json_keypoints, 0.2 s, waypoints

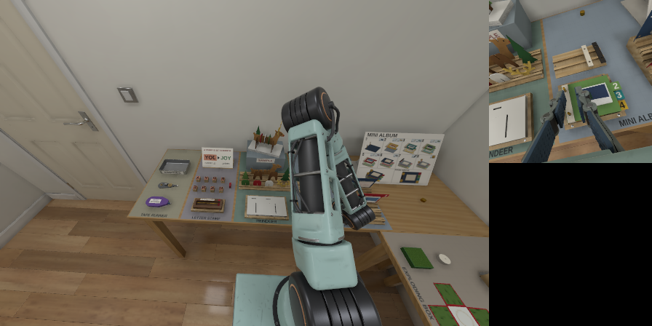R 435 -193 111, 65 -2 -76, -2 -100 1, 21. Base. Camera 1 139 781, 71 3 -71, 5 -100 0
{"arm": {"points": [356.9, -190.6, 202.4, 435.5, -172.4, 111.2, 434.7, -213.7, 111.6]}, "base": [0.0, 0.0, 0.000]}

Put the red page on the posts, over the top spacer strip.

{"arm": {"points": [358.9, -279.0, 207.2, 436.9, -235.1, 114.8, 435.2, -327.4, 115.7]}, "base": [0.0, 0.1, 0.000]}
